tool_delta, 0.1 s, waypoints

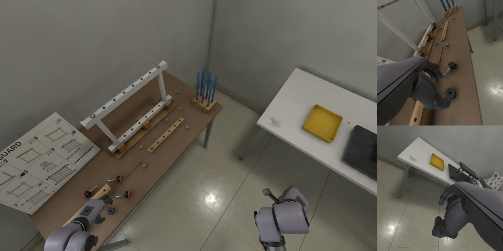R 365 718 76, 0 100 0, 86 0 52, 17, tips 15 24 109, 23 69 110, 5 44 74, -11 40 66, -27 37 60. L -377 850 44, 0 100 1, -15 1 -99, 51, tips 15 -13 124, 23 -80 126, 5 -80 125, -11 -40 66, -27 -37 59. Base. Head -6 60. Camera 923, 0 87 50, 100 0 0

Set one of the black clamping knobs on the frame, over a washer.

R500501500500500501501t500500500i500499500m500500500r500500500l500500500 L500500506500500499486t500493499i500503499m500504499r500500500l500500499 B500500500 E501500
